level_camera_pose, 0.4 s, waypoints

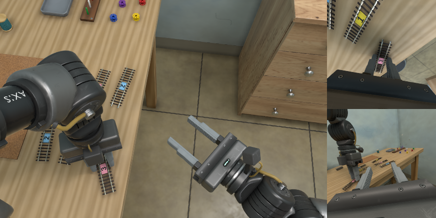R 47 572 219, -74 0 67, 67 0 74, 54. L -132 645 173, 6 98 -20, 96 0 29, 29. Camera 1445, 1 90 43, 100 -1 0
R512643305426500567567500574054 L467661293506598480596500529029

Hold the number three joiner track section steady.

L490648313513598484575500566016
